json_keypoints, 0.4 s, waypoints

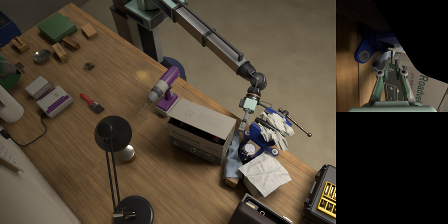R 1014 -368 69, 30 -87 -39, 11 -38 92, 16. Camera 1264 -961 1225, -42 32 -85, 72 69 -9
{"arm": {"points": [978.6, -263.5, 115.8, 1012.2, -361.3, 52.4, 1016.0, -374.9, 85.5]}}

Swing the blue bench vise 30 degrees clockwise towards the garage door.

{"arm": {"points": [991.1, -294.8, 101.1, 1023.8, -392.9, 37.7, 1027.5, -406.5, 70.8]}}
